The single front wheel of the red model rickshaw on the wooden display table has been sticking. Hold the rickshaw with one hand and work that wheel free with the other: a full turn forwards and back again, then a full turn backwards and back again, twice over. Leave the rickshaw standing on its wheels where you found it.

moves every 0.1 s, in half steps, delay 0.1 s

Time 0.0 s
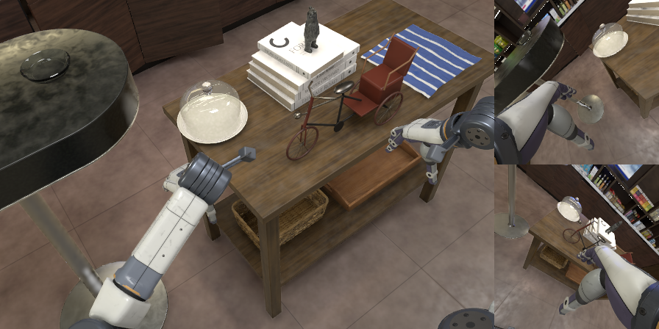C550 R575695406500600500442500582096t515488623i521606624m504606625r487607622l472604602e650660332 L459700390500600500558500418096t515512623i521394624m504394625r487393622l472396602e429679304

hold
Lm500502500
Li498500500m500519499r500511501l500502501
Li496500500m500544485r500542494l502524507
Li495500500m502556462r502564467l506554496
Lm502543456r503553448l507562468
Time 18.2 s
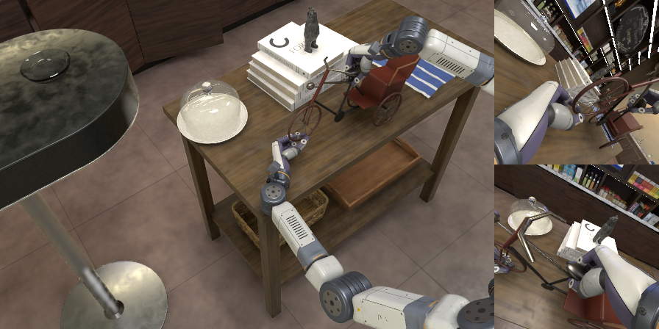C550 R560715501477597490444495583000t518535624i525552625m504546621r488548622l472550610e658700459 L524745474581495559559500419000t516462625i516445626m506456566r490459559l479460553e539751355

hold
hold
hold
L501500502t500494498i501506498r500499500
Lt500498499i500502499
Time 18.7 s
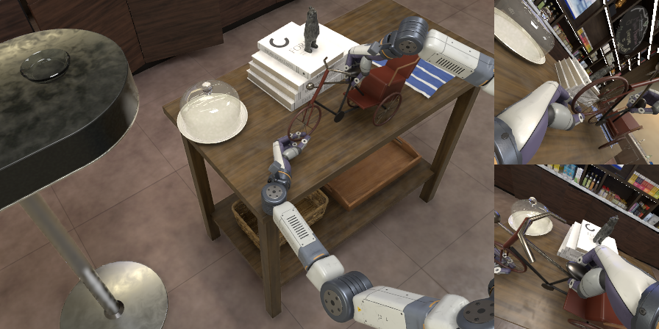C550 R559715501477597490444495583000t518535624i524552625m505545620r488548622l472550610e658700459 L524745474581494558559500419000t516462625i516445626m506456565r490459558l478459553e539751355

Lt500501500i500499500r500501500
Lt500503500i500497500r500501500
Rt500525490m500501500 L499500498t500505500i499495500
L493500494499500502500t500508500i499491500m500501503r500500503l500502502
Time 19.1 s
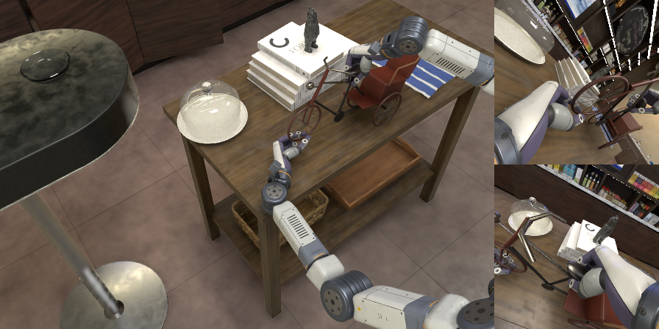C550 R559715501477597490444495583000t518535624i524552625m505545620r488548622l472550610e658700459 L524745475581495558558500419000t516464625i516443626m506456565r490459558l478459553e539751355

Rt502526489m500503501 L477498484494500507500t500506500i499493500m500502504r500501504l500501504
L460490471490500514500i499496500m500501507e458482470
Rt501526490m501500500 L444464460486500521500r500502503l500500503
L441436457483500526500t499500500m500499504r500500502
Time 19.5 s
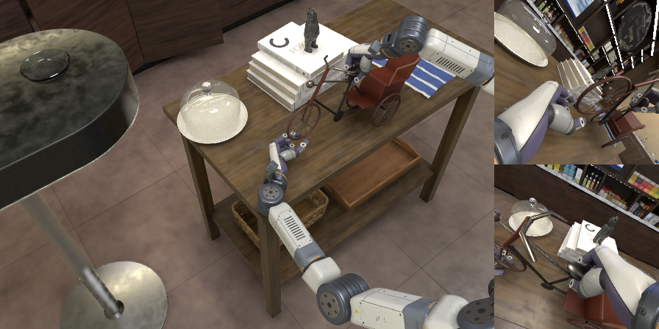C550 R559715501477597490444495583000t518535624i524552625m505547621r488548622l472550610e658700459 L520744472581501559559500419009t516471625i515436626m506457569r491460561l478460556e535750352

L458406470480500528500i500501500m500500502r500500502l500500502
L485396488478500529500m500499502r500500502
L519394513478500529500
L544410530478500527500r500499502l501501501
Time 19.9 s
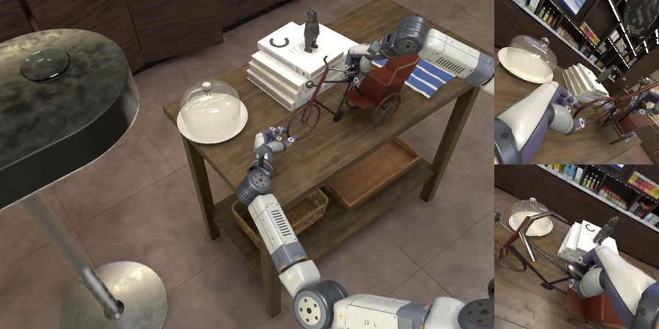C550 R559715500477597490444495583000t518535624i524552625m505546620r488548622l472550610e658700459 L512729465579523557559500419010t515471625i515436626m506457573r491460564l478460558e522738345

L556438540483500524500l501501501
L548468536487500517500
L531490525493500511500
hold
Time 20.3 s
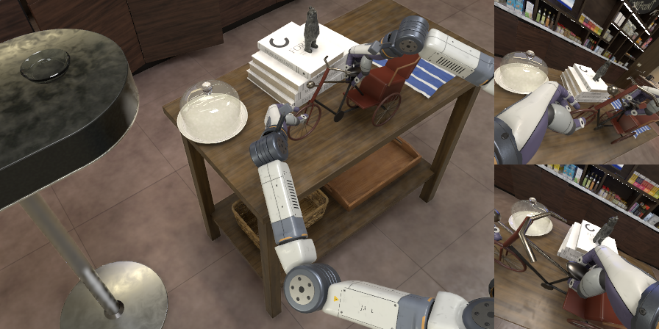C550 R560715501477597490444495583000t518535624i524552625m505546620r488548622l472550610e658700459 L521716472573543553559500419010t515471625i515436626m506456574r491460566l479461559e518726351

hold
Rt500525490m499500500
hold
L500500500
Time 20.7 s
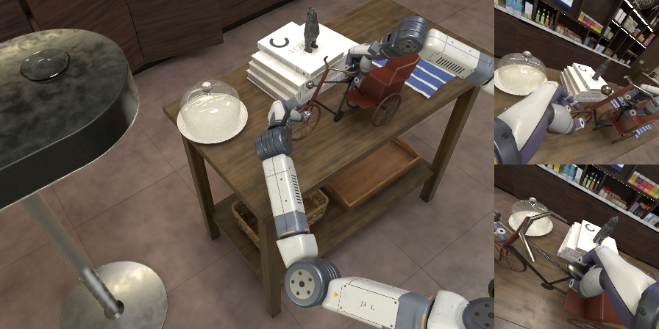C550 R559715500477597490444495583000t518535624i524552625m505546620r488548622l472550610e658700459 L522716473572545553559500419010t515471625i515436626m506456574r491460566l479461559e518725352

Rt502526489m500502502 L500498500t500493500i501506500
L498496499498502499500
Rt501525490m500499500 Lt500493500i501506500
L499498502t500494500i500506500
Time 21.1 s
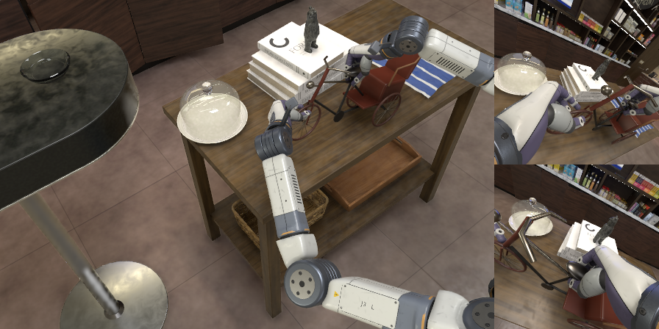C550 R559715500477597490444495583000t518535624i524552625m505546621r488548622l472550610e658700459 L522716473572545552559500419003t515466625i516440626m506456574r491460566l479461559e518725352

L501500502t500494500i500506500
Rt502526489m500503501 Lt500494499
L488504491503500497500t501495498i501506498
Rt500525490m500500499 L467510477509500490500t501491496i502509496m500500497r499500497l500500498
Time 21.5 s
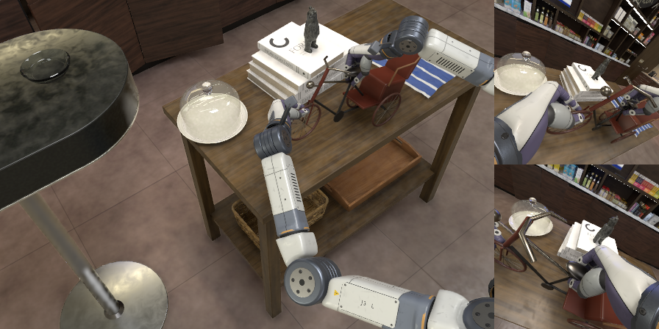C550 R559715500477597490444495583000t518535624i524552625m505546621r488548622l472550610e658700459 L522715473573546552558499419000t515462626i516444627m506456574r491460566l479461559e518724353

L450532464513500483500t501492497
L442562460517500476500m500500497l501500497
Rt502526489m500502502 L454592469520500470500m500500497r500500497e524572471
L479612486523500469500i501507498m500500497l501499498
